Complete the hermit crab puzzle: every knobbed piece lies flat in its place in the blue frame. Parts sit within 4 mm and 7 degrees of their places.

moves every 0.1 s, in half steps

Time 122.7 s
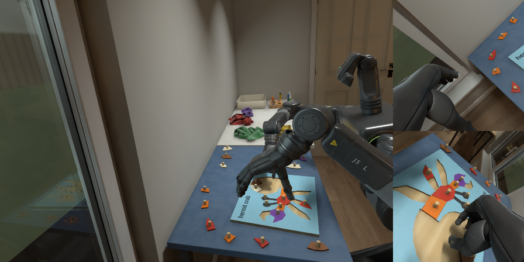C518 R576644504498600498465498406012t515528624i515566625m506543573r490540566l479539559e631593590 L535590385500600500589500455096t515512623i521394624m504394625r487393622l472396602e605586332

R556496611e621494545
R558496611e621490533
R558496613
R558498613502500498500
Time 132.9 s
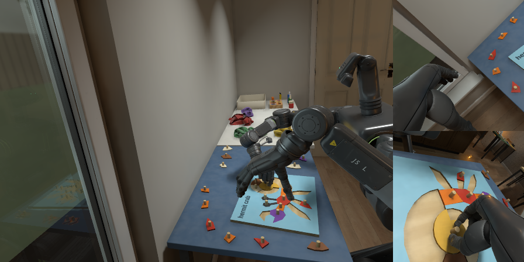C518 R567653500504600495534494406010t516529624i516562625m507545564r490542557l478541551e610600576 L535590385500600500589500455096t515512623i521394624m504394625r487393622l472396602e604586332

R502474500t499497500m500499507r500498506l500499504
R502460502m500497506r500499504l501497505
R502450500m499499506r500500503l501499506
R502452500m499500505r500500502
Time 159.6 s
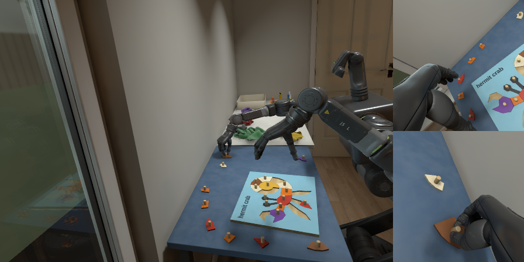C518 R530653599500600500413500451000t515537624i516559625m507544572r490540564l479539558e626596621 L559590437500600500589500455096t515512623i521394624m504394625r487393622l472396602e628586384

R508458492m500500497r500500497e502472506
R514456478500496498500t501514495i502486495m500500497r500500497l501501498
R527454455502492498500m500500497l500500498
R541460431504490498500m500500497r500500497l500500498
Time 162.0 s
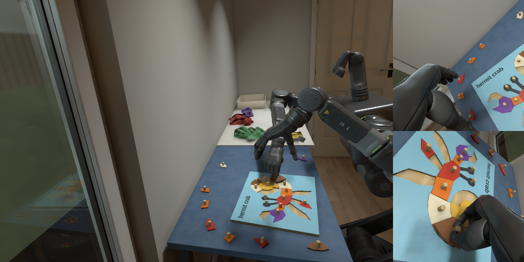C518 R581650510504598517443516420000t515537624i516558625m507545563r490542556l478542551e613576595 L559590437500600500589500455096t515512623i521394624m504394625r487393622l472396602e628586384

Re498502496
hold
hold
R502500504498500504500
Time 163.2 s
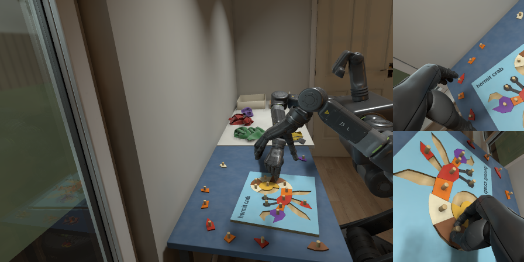C518 R581653510500600506442505418000t515537624i516558625m507545563r490542556l478542551e614580599 L559590437500600500589500455096t515512623i521394624m504394625r487393622l472396602e628586384

R504506512478500506500
R504504508486500504500
hold
hold
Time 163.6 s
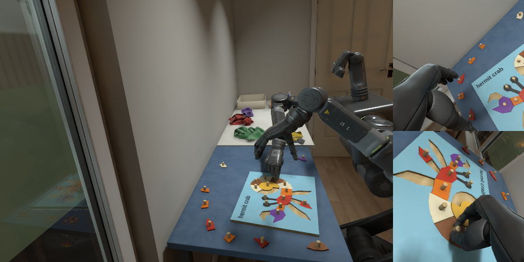C518 R581654511497600498442497418000t515537624i516559625m507545563r490542556l478542551e616585605 L559590437500600500589500455096t515512623i521394624m504394625r487393622l472396602e628586384

R502498500
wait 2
Lm500501500
Li498500500m500515500r500508501l500501501
Li496500500m500547485r500538496l502520507
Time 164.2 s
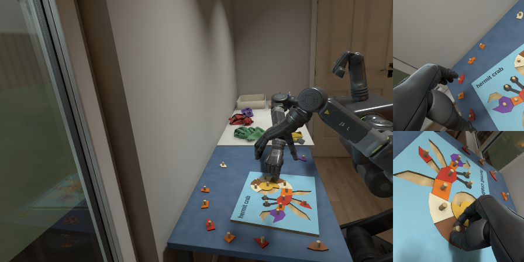C518 R581654511498600498442497418000t515537624i516558625m507545563r490542556l478542551e616585605 L559590437500600500589500455096t515512623i521394624m504399625r488395622l472396602e628586384

Li495500500m501554465r502562471l505552498
Lm502539454r502551451l507561471
Li498500500m502516466r503523453l505538452
Ll502511465
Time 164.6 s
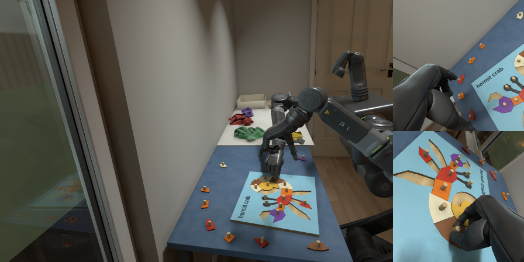C518 R581654511498600498442497418000t515537624i516559625m507545563r490542556l478542551e616585605 L559590437500600500589500455072t515512623i516396624m506455579r490460575l479462576e628586384

Ll500499484
Lr500500498
Rt500507498i501492498 L500502498500506500500t500495501i500505501r500500499l500500497
R502500502t500501500i500499500 L494512494500514500500t500489502i500511502
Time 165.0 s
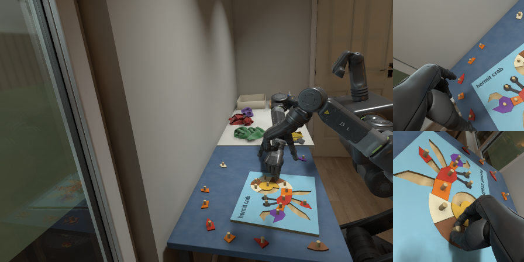C518 R581654511498600498442497418000t515537624i516559626m507545563r490542556l478542551e616585605 L558590437500600500588500453069t515511623i515396624m506457575r490460567l479461560e628586384

Rt500499500i500501500 L484528484500528500500t500488501i500512501
Rt500498500i500501500 L477546474500542500500t500488500i500513500
R502498500t500498500i500502500 L469562463500556500500t500490500i500511500
R502494500t500497500i500502500 L461574455500568502500t500489500i500512500
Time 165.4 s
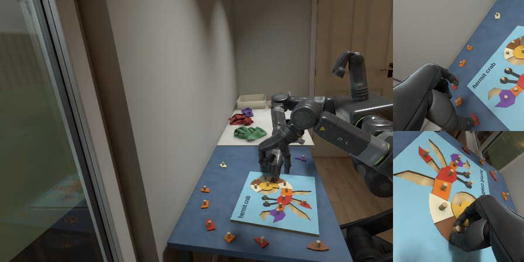C518 R581654511498600498442497418003t515535624i516561626m507545563r490542556l478542551e616585605 L553600432501600500571500430045t515495625i515413625m506457575r490460567l478461560e630587384

R502486500t500492500i499506499m500498503r500500503l500499503 L457582453500574502500t500488500i500512500
R502478502i499504500m500499503r500499504 L457588451500576502500t500490500i500512500
R502468508m499499507r501497504l501498506 L461584455500570502500t500491500i500512500
R506458516t500499500m499500505r500499505 L465574461498562502500t500491500i500505500
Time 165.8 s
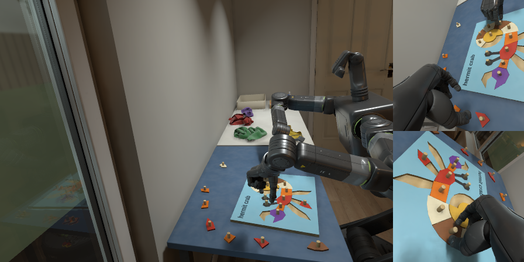C518 R581650511498600498442497418012t515528624i515566626m507544567r490540560l478540555e616582606 L544619421500600501525501403025t515482625i515429626m506457575r490460567l478461560e620591388

R511458538r500500504l500500503e523468534 L475556471498548502500t500491500i500506500
R521468568500502500500m500500502r500501503l500500502e539472557 L484536482498532500500t500498499i500506499m500500499r500500499
R528480597500504498500m500500502r500500502l500500502e556482577 L494516490498518500500t501489497i502516496m500500497r500500497l501499498
R532486613500504498500m500500502r500500502e574490592 L500504498t500499500i500501500m500499500r500501500l501500500
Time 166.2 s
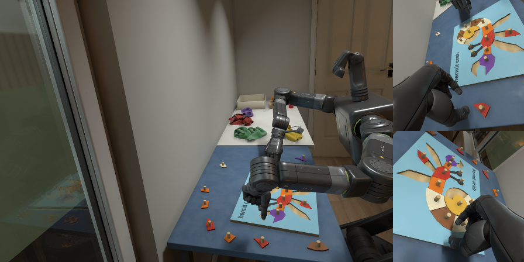C518 R585644524498600498441497419012t515528624i515566626m506543571r490540565l478540559e625577618 L539628417501600500499500400011t516474624i516439624m507457573r490460565l479461559e610593394

R533490621m500500502e586494590 L502498500t500492499i500505499m500500499r500500499l500500499
R533492621500504500500m500500502 Lt499503501i498493502m500500502r500500501l500500501
R533486623502504498500m500500502 Lt499501501i499495501l500500501
R531476623502504498500
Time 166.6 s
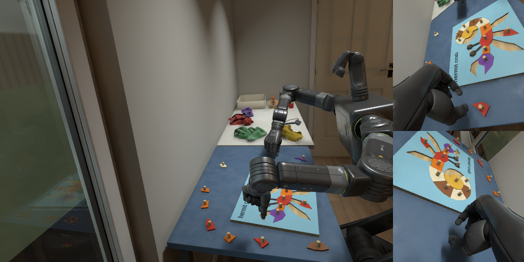C518 R592641550498600498439497421012t515528624i515566626m506543573r490540566l478540559e646577637 L539628416500600500499500400010t515472624i515436625m507457574r490460566l479461559e610593394

R533468623e617504558
R533466621502502498500e615504546
R533466623502504498500
R531468625
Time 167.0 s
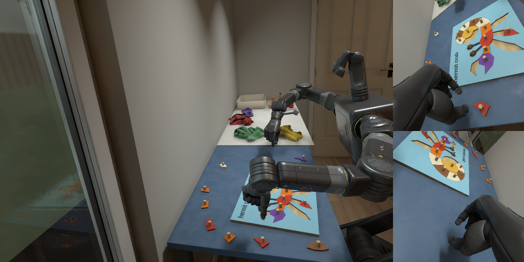C518 R599635576498600499437498422012t515528624i515566626m506543574r490540566l478540559e672579647 L539628416500600500499500400011t515472625i515435625m507457575r490460566l479461560e610593395

R531472623502504498500
R531472623
R531472623502504498500
R531474623
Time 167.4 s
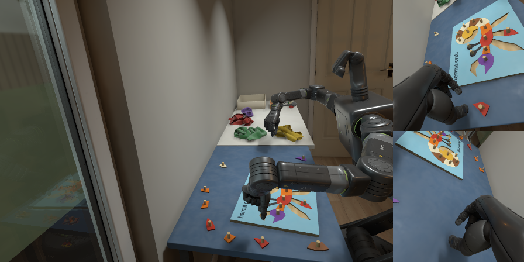C518 R606629602499600499435499424012t515528624i515566626m506543574r490540566l478540559e692585650 L539628417500600500499500400011t515472625i515435625m507457575r490460566l479461560e610593395

R531474623502502498500
R533474625502504498500
R532478615
R526482599500502498500
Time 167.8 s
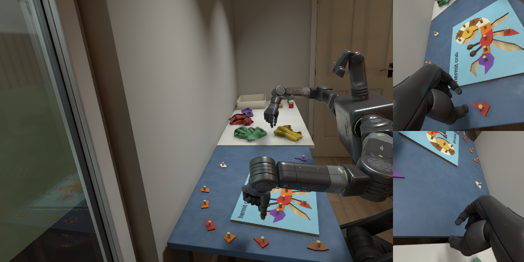C518 R613624627499600500433499426012t515528624i515566626m506543574r490540566l478540559e703587649 L539628417500600500499500400011t515472625i515435625m507457575r490460566l479461560e610593395

R520486578500502498500
R513490552
R507492528502502500500
hold
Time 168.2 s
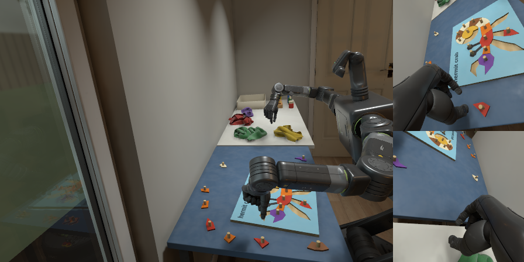C518 R616622640500600499432499427012t515528624i515566626m506543574r490540566l478540559e704588648 L539628417500600500499500400011t515472625i515435625m507457575r490460566l479461560e610593395

hold
hold
hold
hold
R502500498 L500498498
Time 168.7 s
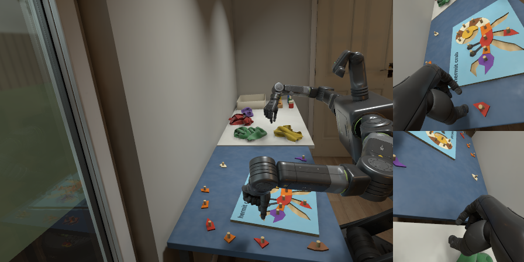C518 R616622640500600500432500427012t515528624i515566626m506543574r490540566l478540559e704588648 L539628417500600500499500400011t515472625i515435625m507457575r490460566l479461560e610593395

hold
hold
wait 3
L500498502500502502500
L500496506e502486498
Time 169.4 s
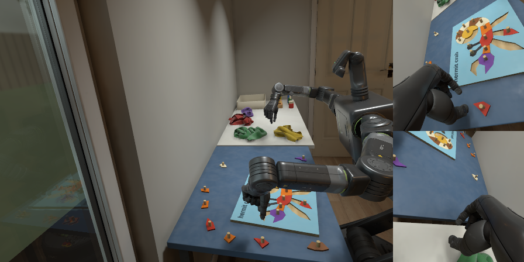C518 R616622640500600500432500427012t515528624i515566626m506543574r490540566l478540559e704588648 L539628417500600500498500400011t515472625i515435625m507457575r490460566l479461560e609593395

L500496506500502500500e498478500
L500496504e500478500
Le504476498
L502498500
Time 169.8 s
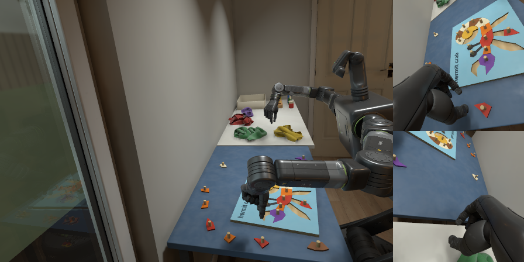C518 R616622640500600500432500427012t515528624i515566626m506543574r490540566l478540559e704588648 L539628418500600500498500400011t515472625i515435625m507457575r490460566l479461560e609588395

L504496496e506482496
L504500494e504478498
L504498494500498500500e504482498
L504498496e504488498
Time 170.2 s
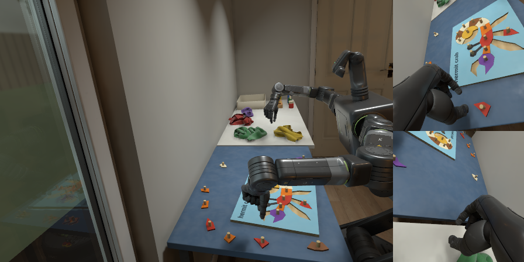C518 R616622640500600500432500427012t515528624i515566626m506543574r490540566l478540559e704588648 L539628417500600500498500400011t515472625i515435625m507457575r490460566l479461560e610585394

L504500496500498500500e502494498
hold
hold
hold
hold
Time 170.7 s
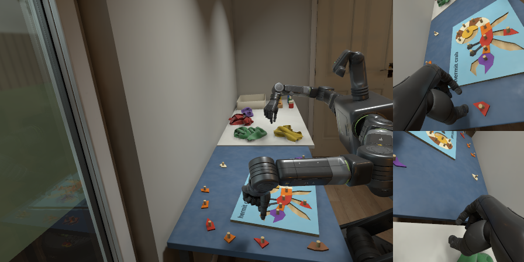C518 R616622640500600500432500427012t515528624i515566626m506543574r490540566l478540559e704588648 L539628416500600500499500400011t515472625i515435625m507457575r490460566l479461560e611584394

L502504500500492500500
L502512500500482500500
L502522500500468500500
L502530500502458500500
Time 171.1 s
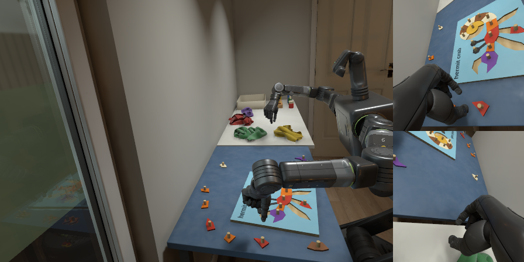C518 R616622640500600500432500427012t515528624i515566626m506543574r490540566l478540559e704588648 L539631416500600499512499401011t515472625i515435625m507457575r490460566l479461560e614585392

L504538500502446502500
L502542500500440502500
L502544500500436500500
L502542500500438500500
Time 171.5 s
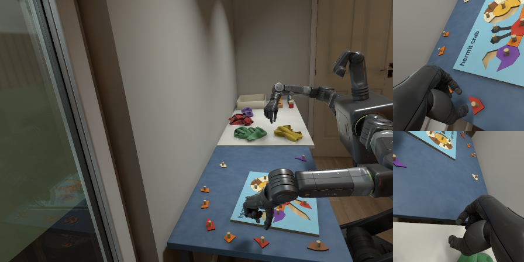C518 R616622639500600500432500427012t515528624i515566626m506543574r490540566l478540559e704588648 L539640416500600500552500414011t515472625i515435625m507457575r490460566l479461560e625588386

L502534500500444502500
L502520500502454502500
L502510500502466500500
L502506500500478500500
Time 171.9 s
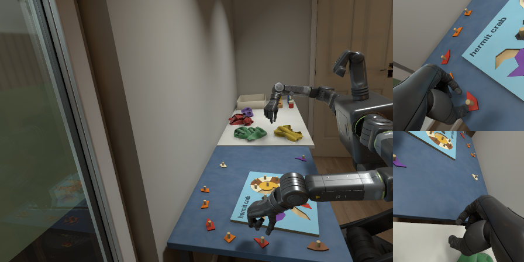C518 R616622640500600500432500427012t515528624i515566626m506543574r490540566l478540559e704588648 L539646416500600501578500437011t515472625i515435625m507457575r490460566l479461560e632590383

L500512502500488500500
L500518500
L502514500
hold
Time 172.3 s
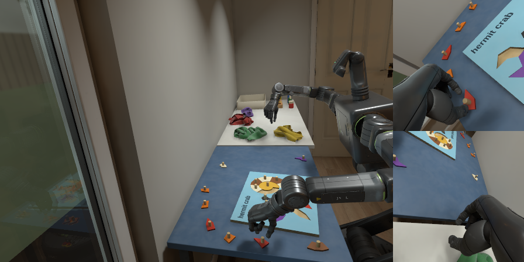C518 R616622640500600500432500427012t515528624i515566626m506543574r490540566l478540559e704588648 L539649416500600501581500442011t515472625i515435625m507457575r490460566l479461560e632590383

hold
hold
L500506500
L498516498
L498524498
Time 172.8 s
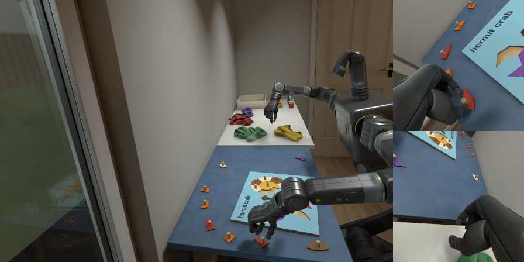C518 R616622640500600500432500427012t515528624i515566626m506543574r490540566l478540559e704588648 L539651416500600501581500441011t515472625i515435625m507457575r490460566l479461560e632590383

L500524500t500496500i500503500
L502518500t500493500i500505500
L502508500
L500502500t500494500i500505500
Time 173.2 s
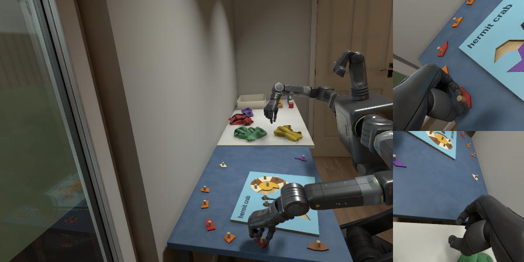C518 R616622640500600500432500427012t515528624i515566626m506543574r490540566l478540559e704588648 L539655416500600501581500441004t515466625i515439625m507457575r490460566l479461560e631590383

Lt500495500i500505500
Lt500499500
Lt501494498i501505498m500500499l500500499
L502498500t501489496i502510496m500500497r500500497l500500497
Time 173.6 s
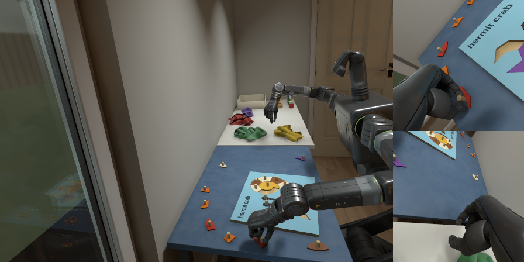C518 R616622640500600500432500427012t515528624i515566626m506543574r490540566l478540559e705588648 L539655416500600501581500441001t515465625i516441626m507457575r490460566l479461559e631590383

L502486500t502484494i503513494l501500497
L502470500m500500497r500500497
L508458506500506500500i502514495m500500497r500500497l501499498
L516454516498514502500m500500497l500500498
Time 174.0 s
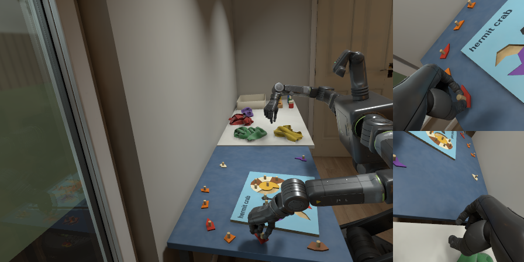C518 R616622640500600500432500427012t515528624i515566626m506543574r490540566l478540559e704588648 L540650417500600501580500440000t515463624i517441625m507456571r490460562l479461556e632590383

L531454533498532502500m500500497r500500497l500500498
L549460549500550504500m500500497r500500497l500500498
L563472563500562504500
L569484569500570504500m500500497r500499498l500499498
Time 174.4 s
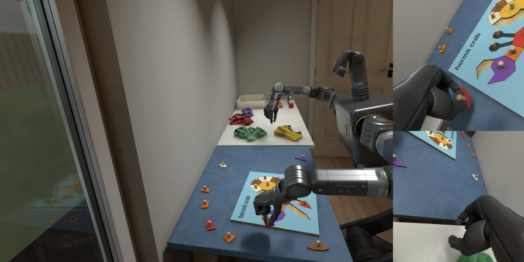C518 R616622640500600500432500427012t515528624i515566626m506543574r490540566l478540559e704588648 L549642426497600500556502417000t515463624i516441625m507456567r491460559l479460553e635590382

L572490574500574504500
L574492574502576506500m500500497r499499498
L574496574502576506500
L574498576504576504500m500499498r499499499l500499499
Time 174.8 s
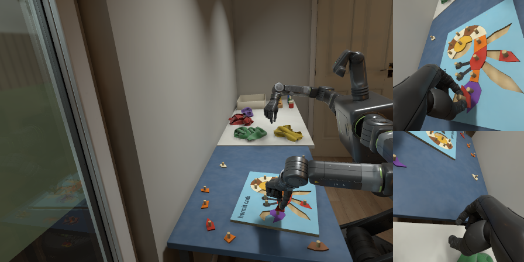C518 R616622640500600500432500427012t515528624i515566626m506543574r490540566l478540559e704588648 L565641442493600503505503400000t515463624i516441625m507456564r490459557l479459552e634589382

L572498576504574502500
L570500573504574502500
L570504573504574502500r500498499e452494517
L572506574506576502500e444490523
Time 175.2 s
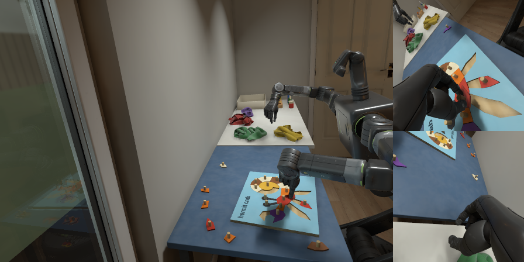C518 R616622640500600500432500427012t515528624i515566626m506543574r490540566l478540559e705587648 L580641458493599509451505413000t515463624i516441625m507455563r490458556l478458551e626589385

L571506571506574502500e437488531
L571508571506572500500e431488537
L563506563506564500500
L551506551504554500500
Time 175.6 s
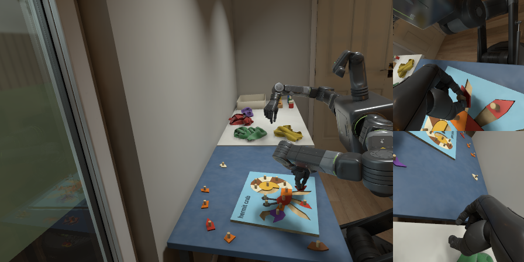C518 R616622640500600500432500427012t515528624i515566626m506543574r490540566l478540559e704588648 L595643473498599515414506449000t515463624i516441625m507455563r490457556l478458551e613586392

L537506537504538500500
L524512522502524498500
L514528510502512498500
L506542504502504500500
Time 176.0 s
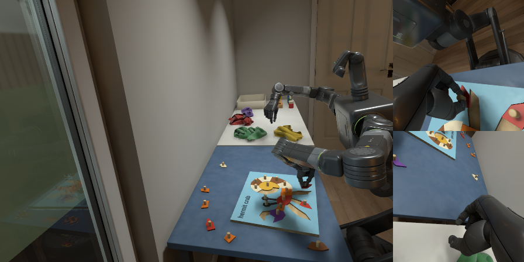C518 R616622640500600500432500427012t515528624i515566626m506543574r490540566l478540559e704588648 L601646479502599517405508469000t515463624i516441625m507455563r490457556l478458551e605587398

L502532500t503486496
L500510498500500500500
hold
hold
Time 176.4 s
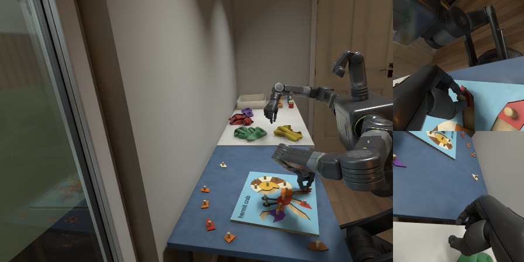C518 R616622640500600500432500427012t515528624i515566626m506543574r490540566l478540559e704588648 L601650479503599517405508469000t516463625i517441625m507455563r490457556l478458551e604588399

L500498498500494500500
L500498498500488500500
L500500498500488500500
L500500498500490500500
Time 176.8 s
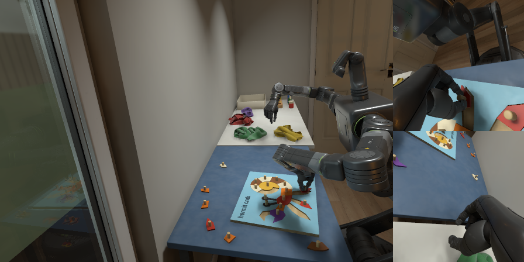C518 R616622640500600500432500427012t515528624i515566626m506543574r490540566l478540559e704588648 L601650479502599517407508463000t516463625i517441625m507455563r490457556l478458551e606589397

L500502498
L500506498
L500508498500498500500
L500508498
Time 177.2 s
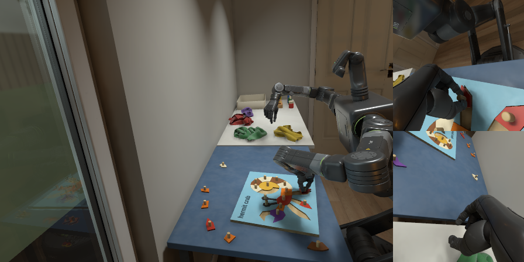C518 R616622640500600500432500427012t515528624i515566626m506543574r490540566l478540559e704588648 L601652479501599517408508461000t516463625i517441625m507455563r490457556l478458551e607589397

L500506496
L502502494
L502500498490500500500e488490510
L502502502482500500500e474486523
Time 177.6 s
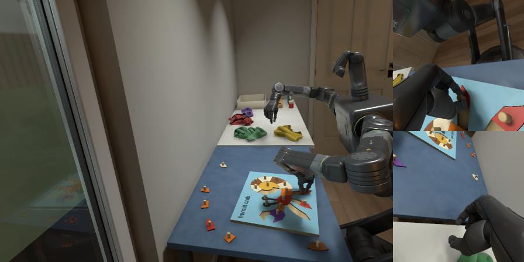C518 R616622640500600500432500427012t515528624i515566626m506543574r490540566l478540559e704588648 L601653478501599514409507460000t515463625i516441625m507455563r490457556l478458551e606589397

L500504506478500502500
L500504508478500502500
L502502504486500502500
hold
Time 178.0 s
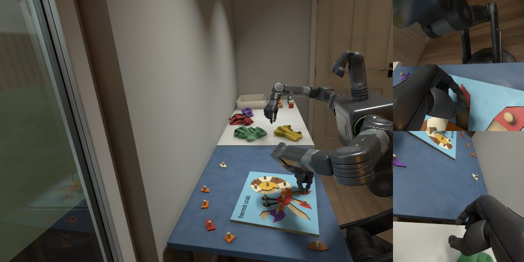C518 R616622640500600500432500427012t515528624i515566626m506543574r490540566l478540559e704588648 L601654480501600500409500459000t515463625i516441625m507455563r490457556l478458551e600587403

hold
hold
hold
L500500498t502489496i501511496
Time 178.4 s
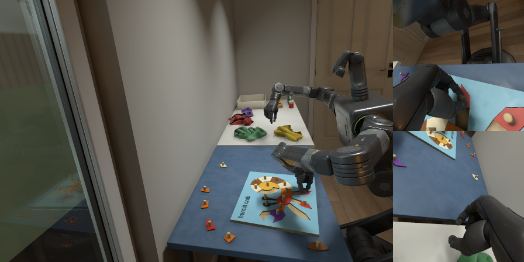C518 R616622640500600500432500427012t515528624i515566626m506543574r490540566l478540559e704588648 L601654479500600500409500459000t515463625i516441625m507455563r490457556l478458551e600587403

Lt501496499i500504499
Lt500501500i500499500
Lt500501500
L500496500t500502500i500498500
L500492500t500502500i500498500
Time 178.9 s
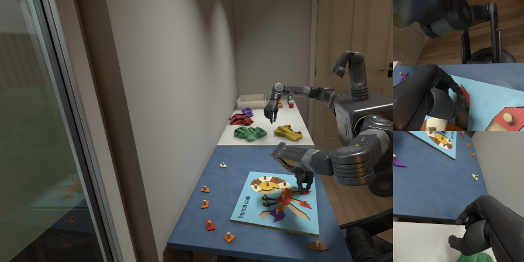C518 R616622640500600500432500427012t515528624i515566626m506543574r490540566l478540559e704588648 L601654479500600500409500459003t515465625i516439626m507455563r490457556l478458551e600587403

L502484498t501507500i500495500m500500502r500501501l500501501
L502474500t500507500i499495500r500501502l500501504
L506464508500502500500i499497500m500502507r500502506l500501503
L510458522500504500500m500502508r500501504l501501505
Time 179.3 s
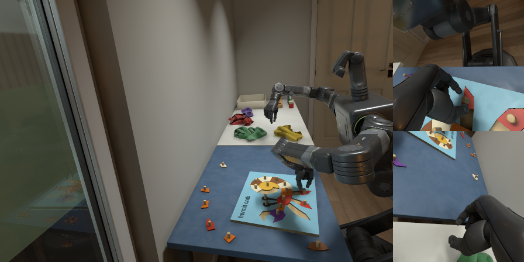C518 R616622640500600500432500427012t515528624i515566626m506543574r490540566l478540559e704588648 L601649480500600500408500460012t515472625i515434626m507456566r490458559l478460554e600585403

L521468546500508500500m500502505r500501506l501501504
L530480573500512500500m499500502r500501505l501501504e447482567
L540488595500514500500m499500502r500501503l500500502e434480591
L544488607500514500500r500500502l500500501e432486609
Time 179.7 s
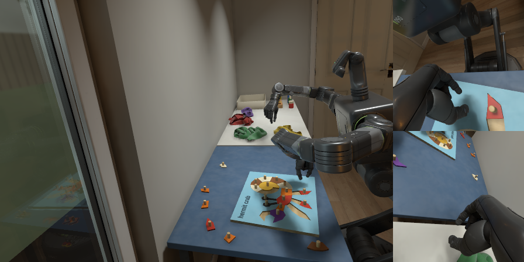C518 R616622640500600500432500427012t515528624i515566626m506543574r490540566l478540559e704588648 L607644495500600499406500467012t515472625i515434626m506458571r490460565l479461559e590582416

L546490611502516500500e439488621
L546492611502516500500m500499501e449490629
L548494609502516500500m500499501e461492635
L548500609502516500500m500499501e471502635
